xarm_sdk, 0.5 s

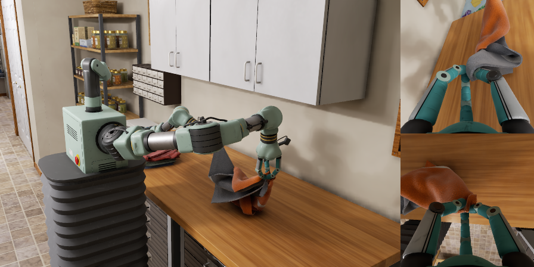R 518 -490 223, 17 11 -98, -51 -84 -18, 7, tips 0 -11 145, -2 9 142, -14 2 145. L 538 -149 242, 39 -79 -48, -89 -45 0, 0, tips 0 9 148, 6 -5 148, -4 -7 148. Base. Camera -417 -1452 765, 53 80 -28, 84 -55 1
right.set_servo_cartesian([518.4, -489.8, 223.5, -169.5, -4.9, -32.2])
right.set_gripper_position(41)
right.move_thumb(0.0, -10.8, 145.5)
right.move_index(-2.2, 8.5, 141.9)
right.move_middle(-14.4, 1.9, 144.6)
left.set_servo_cartesian([538.0, -148.6, 242.4, 179.9, -61.4, -63.4])
left.set_gripper_position(2)
left.move_thumb(0.0, 9.3, 148.0)
left.move_index(6.3, -4.5, 148.3)
left.move_middle(-3.8, -6.5, 147.8)
base.move(0.0, 0.0, 0.0)

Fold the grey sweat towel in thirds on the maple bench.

right.set_servo_cartesian([512.7, -532.4, 136.9, -170.2, -4.7, -21.8])
right.set_gripper_position(56)
right.move_thumb(0.0, 7.9, 134.5)
right.move_index(-14.8, -9.0, 127.4)
right.move_middle(10.7, -5.9, 128.6)
left.set_servo_cartesian([532.4, -159.2, 248.3, 179.3, -59.3, -63.8])
left.set_gripper_position(184)
left.move_thumb(0.0, -16.5, 132.3)
left.move_index(-24.0, 13.5, 123.6)
left.move_middle(22.5, 13.5, 123.9)
base.move(0.0, 0.1, 0.0)
